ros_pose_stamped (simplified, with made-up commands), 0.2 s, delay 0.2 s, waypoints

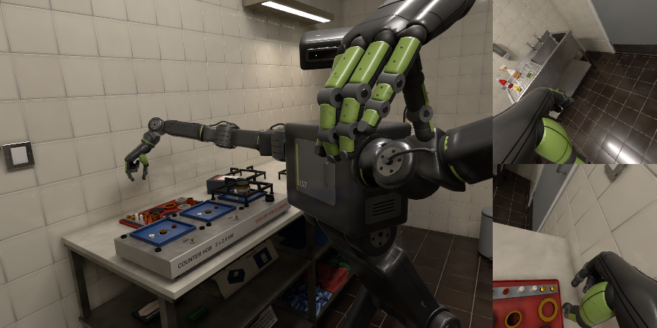R 454 -704 1046, 0 0 -100, 100 -9 0, 16, tips 14 25 125, 15 68 125, 6 43 75, -10 40 67, -21 39 60. L 323 423 1303, 0 0 -100, -100 0 0, 96, tips 15 12 123, 21 -106 124, 4 -106 125, -13 -107 122, -28 -104 102. Base. Camera 555 646 1350, -39 -90 -21, -91 41 -6
right_pose: {position: {x: 0.4535, y: -0.7035, z: 1.0463}, orientation: {x: 0.738, y: 0.675, z: -0.002, w: 0.001}}
right_gripper: {position: 0.0158}
right_thumb: {thumb_x: 0.0144, thumb_y: 0.0248, thumb_z: 0.1246}
right_index: {index_x: 0.0151, index_y: 0.0677, index_z: 0.1250}
right_middle: {middle_x: 0.0061, middle_y: 0.0433, middle_z: 0.0746}
right_ring: {ring_x: -0.0099, ring_y: 0.0402, ring_z: 0.0665}
right_little: {little_x: -0.0213, little_y: 0.0394, little_z: 0.0598}
left_pose: {position: {x: 0.3234, y: 0.4232, z: 1.3034}, orientation: {x: -0.707, y: 0.707, z: 0.000, w: 0.001}}
left_gripper: {position: 0.0960}
left_thumb: {thumb_x: 0.0150, thumb_y: 0.0120, thumb_z: 0.1231}
left_index: {index_x: 0.0211, index_y: -0.1057, index_z: 0.1242}
left_middle: {middle_x: 0.0040, middle_y: -0.1062, middle_z: 0.1253}
left_ring: {ring_x: -0.0125, ring_y: -0.1069, ring_z: 0.1215}
left_little: {little_x: -0.0281, little_y: -0.1044, little_z: 0.1022}
base: {forward: 0.0000, left: 0.0000, turn_left: 0.000}

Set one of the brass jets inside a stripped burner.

right_pose: {position: {x: 0.4544, y: -0.7017, z: 1.0483}, orientation: {x: 0.737, y: 0.676, z: -0.004, w: 0.001}}
right_gripper: {position: 0.0156}
right_thumb: {thumb_x: 0.0144, thumb_y: 0.0248, thumb_z: 0.1243}
right_index: {index_x: 0.0149, index_y: 0.0681, index_z: 0.1250}
right_middle: {middle_x: 0.0061, middle_y: 0.0437, middle_z: 0.0746}
right_ring: {ring_x: -0.0098, ring_y: 0.0402, ring_z: 0.0661}
right_little: {little_x: -0.0213, little_y: 0.0394, little_z: 0.0595}
left_pose: {position: {x: 0.3250, y: 0.4269, z: 1.3014}, orientation: {x: -0.707, y: 0.707, z: 0.000, w: -0.001}}
base: {forward: -0.0034, left: -0.0251, turn_left: 0.062}
